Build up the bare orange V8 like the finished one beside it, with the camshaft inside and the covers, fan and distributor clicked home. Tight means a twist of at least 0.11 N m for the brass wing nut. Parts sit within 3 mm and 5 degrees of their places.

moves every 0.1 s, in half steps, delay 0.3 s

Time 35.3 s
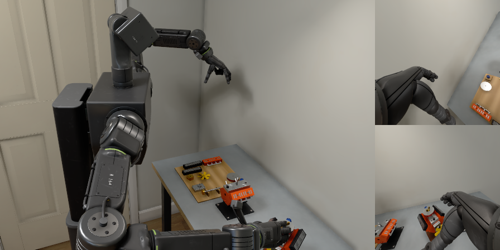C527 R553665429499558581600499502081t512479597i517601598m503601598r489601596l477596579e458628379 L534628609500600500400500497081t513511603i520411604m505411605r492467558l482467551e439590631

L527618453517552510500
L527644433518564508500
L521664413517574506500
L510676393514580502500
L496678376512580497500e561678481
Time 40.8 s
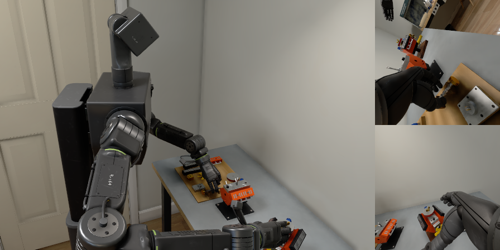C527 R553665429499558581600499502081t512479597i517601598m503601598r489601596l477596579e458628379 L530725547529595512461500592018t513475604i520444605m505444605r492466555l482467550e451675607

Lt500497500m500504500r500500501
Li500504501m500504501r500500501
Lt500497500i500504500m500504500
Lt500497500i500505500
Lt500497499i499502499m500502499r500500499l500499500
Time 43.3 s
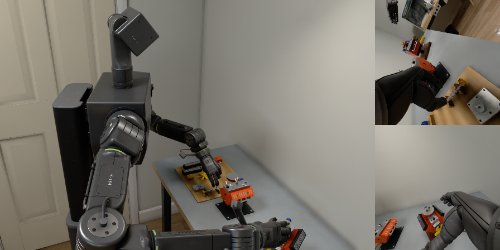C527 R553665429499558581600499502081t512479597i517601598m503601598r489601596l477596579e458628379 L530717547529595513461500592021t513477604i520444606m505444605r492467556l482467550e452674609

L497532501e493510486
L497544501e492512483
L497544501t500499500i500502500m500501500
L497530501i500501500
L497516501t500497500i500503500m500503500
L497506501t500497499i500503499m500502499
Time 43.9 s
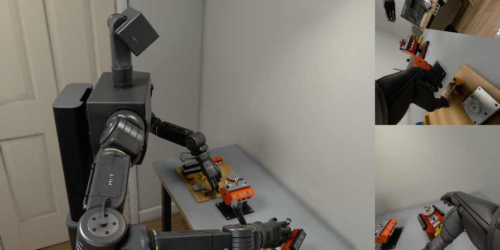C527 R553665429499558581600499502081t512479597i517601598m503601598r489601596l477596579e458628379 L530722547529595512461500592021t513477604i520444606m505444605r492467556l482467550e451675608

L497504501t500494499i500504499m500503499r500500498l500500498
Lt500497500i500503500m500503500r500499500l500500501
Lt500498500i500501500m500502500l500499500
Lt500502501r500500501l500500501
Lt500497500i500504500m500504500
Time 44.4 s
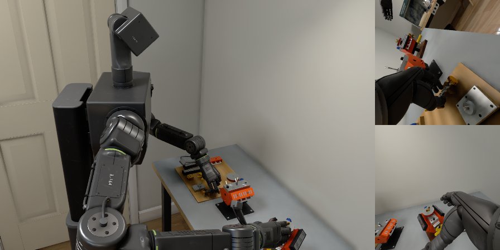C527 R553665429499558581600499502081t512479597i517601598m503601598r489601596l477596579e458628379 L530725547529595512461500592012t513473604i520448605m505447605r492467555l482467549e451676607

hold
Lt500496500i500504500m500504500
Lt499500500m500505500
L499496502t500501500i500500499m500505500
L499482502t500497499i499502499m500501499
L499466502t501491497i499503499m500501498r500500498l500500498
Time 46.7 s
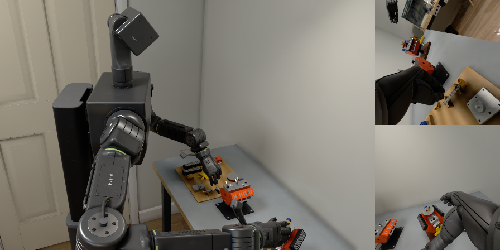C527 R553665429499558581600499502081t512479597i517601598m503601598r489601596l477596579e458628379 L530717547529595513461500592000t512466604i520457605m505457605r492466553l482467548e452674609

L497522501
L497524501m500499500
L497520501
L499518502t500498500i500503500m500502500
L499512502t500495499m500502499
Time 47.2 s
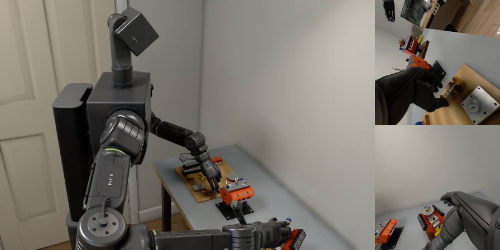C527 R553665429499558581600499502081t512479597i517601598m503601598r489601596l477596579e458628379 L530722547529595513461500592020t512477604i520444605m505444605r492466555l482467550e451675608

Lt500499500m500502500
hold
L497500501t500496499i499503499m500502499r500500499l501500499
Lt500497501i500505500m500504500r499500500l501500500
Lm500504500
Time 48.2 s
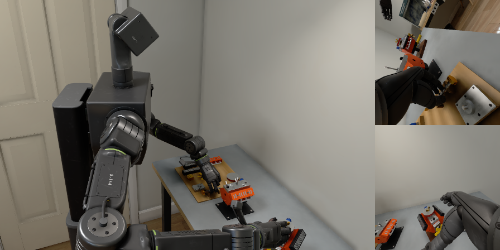C527 R553665429499558581600499502081t512479597i517601598m503601598r489601596l477596579e458628379 L530726547529595513461500592008t513472605i520451605m505450605r492466555l482467550e451675607

Lt501493498i499505499m500502499r500500499l500500499
Lt501490497i499506499m500502498r500500497l500500498
Lt501491497i499506498m499503498l501500498
Lm500504498l501500498
Li499506498r500500498l501500498
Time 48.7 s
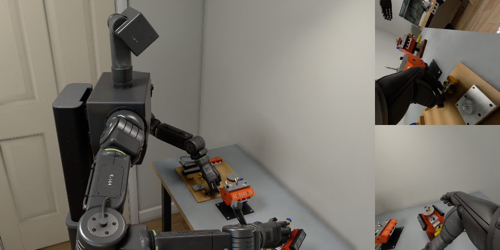C527 R553665429499558581600499502081t512479597i517601598m503601598r489601596l477596579e458628379 L530726547529595513461500592005t513470605i520453606m505452605r492466555l482467550e451675607

L497494501r500500498l500500498
L497490501
L497482501r500500498l500500498
L497478501
L497472501
L499470502
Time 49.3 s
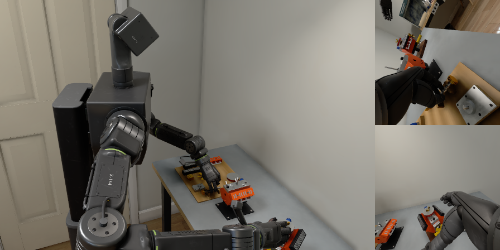C527 R553665429499558581600499502081t512479597i517601598m503601598r489601596l477596579e458628379 L530725547529595513461500592004t513470604i521453606m506453605r492467551l482467547e451675607

L500468500t501492498r500499499l500499499
L497472501
L497480501
hold
Lr499499499l500499499
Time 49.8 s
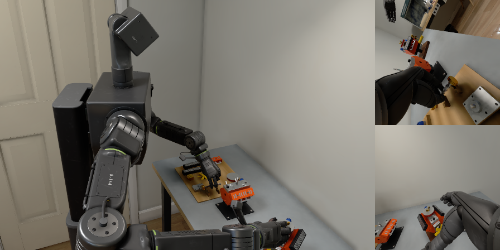C527 R553665429499558581600499502081t512479597i517601598m503601598r489601596l477596579e458628379 L530720547529595513461500592004t513470604i521453606m506453605r492467550l482467545e452674609

hold
hold
L498484499
L495470496
L488466482499498497500
L479474464
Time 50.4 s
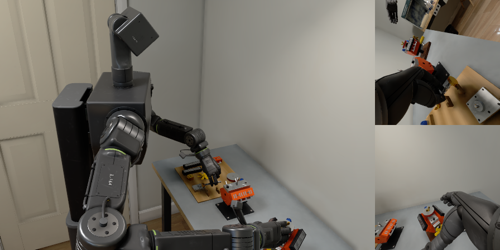C527 R553665429499558581600499502081t512479597i517601598m503601598r489601596l477596579e458628379 L530717547529595513461499592004t512470605i521453606m506453605r491465548l482465544e452674609

L464484438500496500500
L455490419500496500500t502491498r500499500e482546433
L457492404500494500500
L469494398500494500500
L490492399500494500500
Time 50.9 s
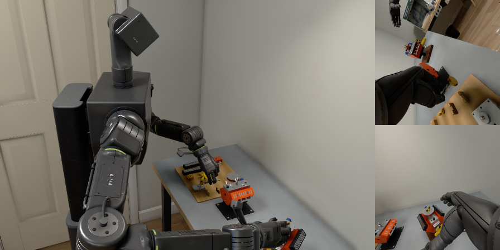C527 R553665429499558581600499502081t512479597i517601598m503601598r489601596l477596579e458628379 L528712543530595513460500592004t512470605i521453606m506453605r491465548l482465544e451676607

L510494408
L526494433500496500500
L534496458
L534496487
L530496502
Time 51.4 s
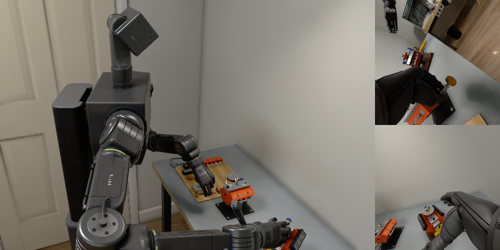C527 R552665429499558581600499502081t512479597i517601598m503601598r489601596l477596579e458628379 L522711522529595515456499590004t513470605i521453606m506453605r491464548l482465543e452687587

L520498509
hold
hold
hold
hold
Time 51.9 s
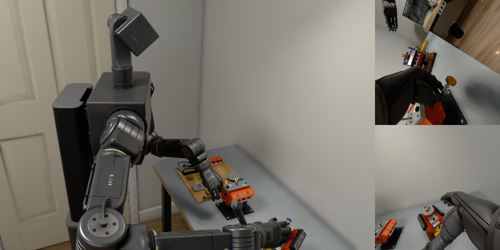C527 R553665429499558581600499502081t512479597i517601598m503601598r489601596l477596579e458628379 L529710515529595515455499589004t513470605i521453606m506453605r491464548l482465543e458689581

L497500503502500496500t503491497i498506498m499502500
L495500502504498491500
L493500501507498484500
L494500499507496479500
L497500501506498483500
L499500502505498489500
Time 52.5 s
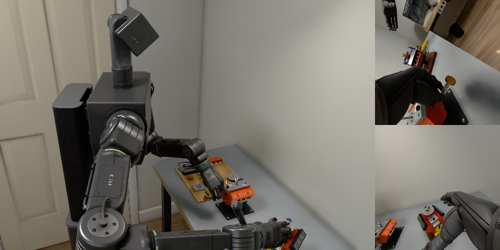C527 R553665429499558581600499502081t512479597i517601598m503601598r489601596l477596579e458628379 L530710515531594516455499589003t513469605i521453606m505454605r491464548l482465543e458688581

hold
hold
L498500504
hold
hold
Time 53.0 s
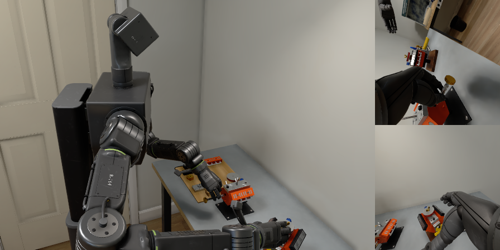C527 R553665429499558581600499502081t512479597i517601598m503601598r489601596l477596579e458628379 L530710515540589521453500588003t513469605i521453606m505454605r491464548l482465543e454689580

L498498504499504497500
L502500505500508496500
L506500507
L510500507501504498500
L512498508t502492497i498507497
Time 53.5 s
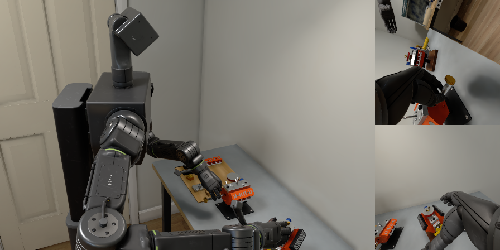C527 R553665429499558581600499502081t512479597i517601598m503601598r489601596l477596579e458628379 L530710516541589521454501589003t513469605i521453606m505454605r491464548l482465543e454689581

L512498508
L508498506
hold
hold
hold
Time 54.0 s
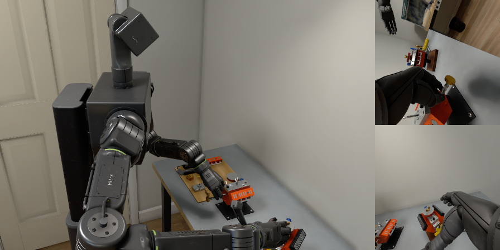C527 R553665429499558581600499502081t512479597i517601598m503601598r489601596l477596579e458628379 L533710517543588520457501590003t513469605i520453606m505454605r491464548l482465543e456688583

L505500504t502490497i499507498m500502499
L512498508500502500500t502484494i498510496m500505497
L516498509t502482493i497512496m500506497r500500499
L516498509t502486495i498509497m500505498
L510500507500502500500t501496499i499503499m500502499r500500499
Lt501501500i501499500m499500500r500500501
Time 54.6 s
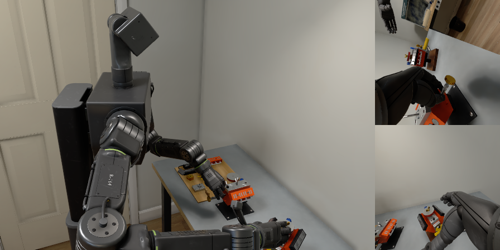C527 R553665429499558581600499502081t512479597i517601598m503601598r489601596l477596579e458628379 L533710517542588520457501590003t513469604i520453606m505454605r491464548l482465543e458688583

Lt501502500i500498500m500499500r500500501
L497496501t501502500i500498500m500498500
L494482499t500502500i500498500m500497500
L486468496t500497500i499506499m500503500r500502507l500502507
L468464488t500495500i499508499
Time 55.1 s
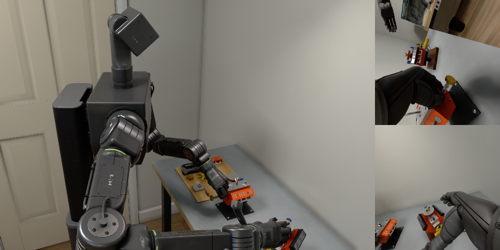C527 R553665429499558581600499502081t512479597i517601598m503601598r489601596l477596579e458628379 L536710519543588520458500591006t513471605i521452606m505453605r491464548l482465543e460687584

L446474478
L429486473t500495500m500504500e451508478
L423498470t500496500m500501500
L440516478t500493498i499504499m500503499r500500499l501500499
L464532486t501486494i498507497m500506496r500500498l501500498
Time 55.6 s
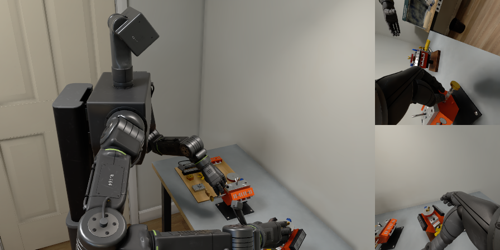C527 R553665429499558581600499502081t512479597i517601598m503601598r489601596l477596579e458628379 L532705516543588519458500591000t513468605i520457606m505455605r492466555l482467550e458688583

L494534499t502482492i497510496m500509495r500500497
L514522508t501491497i499505498m500504498l501500498
L527510514t500498499i500502499m499501500r500500498l501500498
L536502518t500498499i500502499r500500498l500500498
L541500521
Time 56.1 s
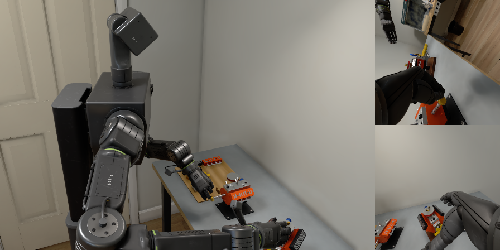C527 R552665429499558581600499502081t512479597i517601598m503601598r489601596l477596579e458628379 L521708512543588520458500591000t513463604i520459605m506458604r492466554l482467549e449688581

L541500521r500499499l500499499
L539498520r500499499
L535498520
L529498517
L523500512
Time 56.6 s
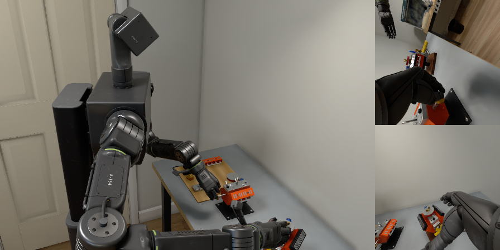C527 R553665429499558581600499502081t512479597i517601598m503601598r489601596l477596579e458628379 L529710515543588519458500591000t513464604i520458605m505458605r492466551l482467546e455688583

L514500508
hold
hold
hold
hold
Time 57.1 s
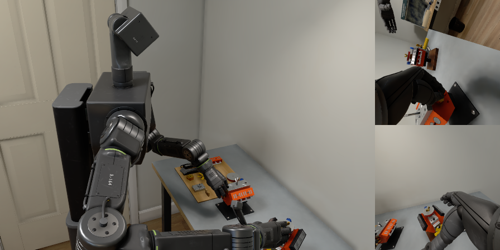C527 R553665429499558581600499502081t512479597i517601598m503601598r489601596l477596579e458628379 L535710518543588519458500591000t513464604i520458605m505458605r492466551l482466546e459687584

L487498499
L474498495
L462496507497500501500t501502500i500497500m500496500r500500501l500500501
L460492530496500505500t500512501i501489501m501487501r500500502l500500502
L464488565495500511500t500518501i500482501m500482501l500500503
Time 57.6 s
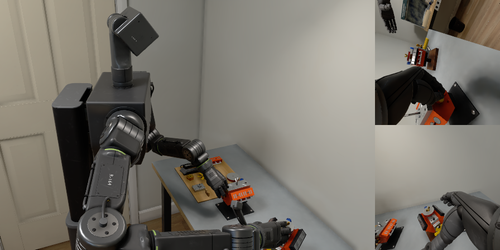C527 R553665429499558581600499502081t512479597i517601598m503601598r489601596l477596579e458628379 L535710518543588519458500591000t513464604i520458605m505458605r492466551l482466546e459687584

L471486594493500515500i500484500m500484501r500500502
L475486614492500518500m500491500r500500502
L476486623492500518500i499496499l500500501
L474488626493500521500r500500502e472410617
L473490628494500519500e472394612
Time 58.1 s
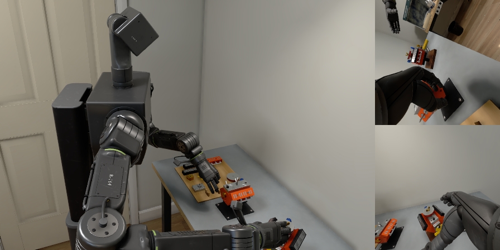C527 R553665429499558582600499502081t512479597i517601598m503601598r489601596l477596579e458628379 L527708529537592516458501591027t513481605i520441606m505440606r492466553l482466549e453683594

L473496628491500520500l500501501e474380607
L473502628491500520500
L475508629491500520500
L476512627491498520500
L474516626491498520500e518352554
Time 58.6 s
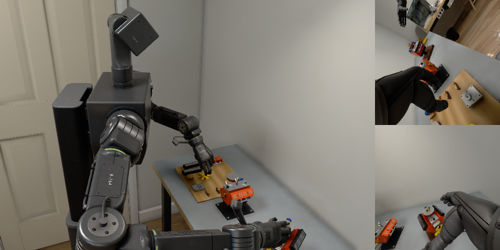C527 R553665429499558581600499502081t512479597i517601598m503601598r489601596l477596579e458628379 L521707557523597510458501591031t513483605i520439605m505439605r492466555l482467550e447663620

L477520625494498519500e518382534
L479522620494500519500e494444513
L479524611493500516500e472496499
L481528588494500513500
L482534560496500509500
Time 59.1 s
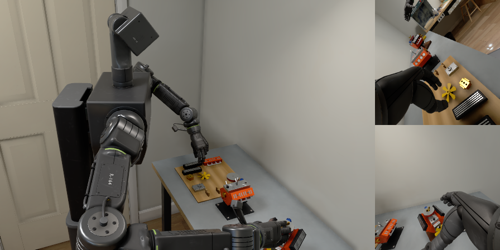C527 R553665429499558581600499502081t512479597i517601598m503601598r489601596l477596579e458628379 L516710585508600504458500591031t513483605i520439605m505438605r492466555l482467550e448631635

L490536533
L494536513498500504500
L497524501
hold
hold
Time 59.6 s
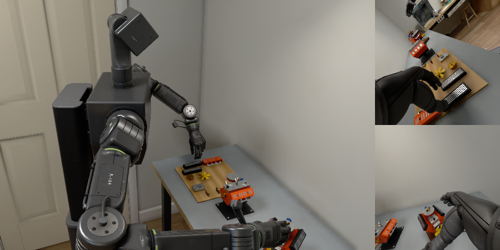C527 R553665429499558581600499502081t512479597i517601598m503601598r489601596l477596579e458628379 L513717600501600500458500591031t513483605i520439605m505438605r492466555l482467550e444632634

hold
L497500501
hold
L497508501
L496522500502498501500
L496536500
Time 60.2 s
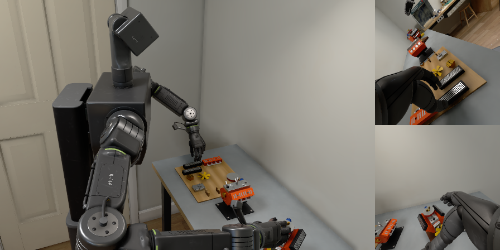C527 R553665429499558581600499502081t512479597i517601598m503601598r489601596l477596579e458628379 L512720600500600500458500591031t513483605i520439605m505438605r492466555l482467550e445635634

L496542498
L498536499t500499500m500501500
L498522499
L498510499t500496499
L498504499t500492498i500503500m500504499r500500499l501500499
